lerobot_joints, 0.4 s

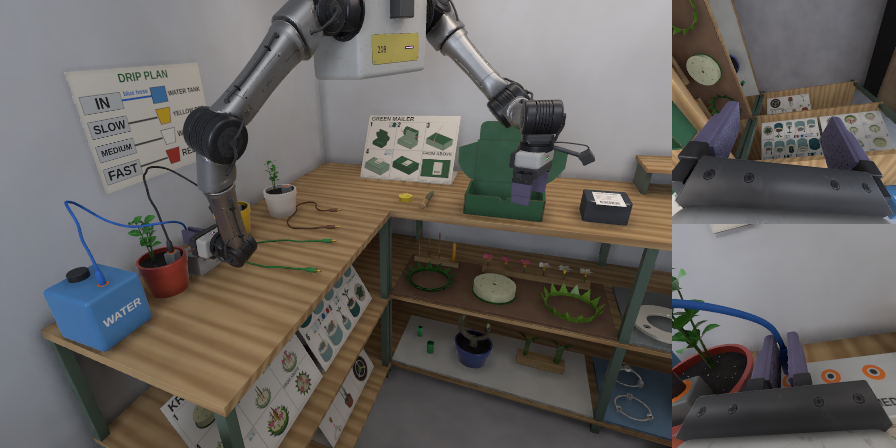R joints -4 57 -101 70 76 -85 17, -226 -543 111, -94 -32 9, -32 95 0, 12. L joints 43 9 -64 85 42 -98 62, 478 -10 221, 0 0 -100, 0 -100 0, 94. Torso joints 602. Camera 755 -914 551, -66 63 -41, 71 70 -6
{"right_j1.pos": -4.4, "right_j2.pos": 56.8, "right_j3.pos": -100.6, "right_j4.pos": 70.4, "right_j5.pos": 75.6, "right_j6.pos": -85.4, "right_j7.pos": 16.9, "right_grip.pos": 13, "left_j1.pos": 42.8, "left_j2.pos": 9.2, "left_j3.pos": -64.0, "left_j4.pos": 85.3, "left_j5.pos": 41.9, "left_j6.pos": -97.6, "left_j7.pos": 61.6, "left_grip.pos": 100, "t1.pos": 601.7}

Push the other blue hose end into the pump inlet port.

{"right_j1.pos": -4.7, "right_j2.pos": 55.4, "right_j3.pos": -100.4, "right_j4.pos": 67.9, "right_j5.pos": 75.8, "right_j6.pos": -85.0, "right_j7.pos": 16.1, "right_grip.pos": 0, "left_j1.pos": 42.8, "left_j2.pos": 9.2, "left_j3.pos": -64.0, "left_j4.pos": 85.3, "left_j5.pos": 41.9, "left_j6.pos": -97.6, "left_j7.pos": 61.6, "left_grip.pos": 100, "t1.pos": 601.7}
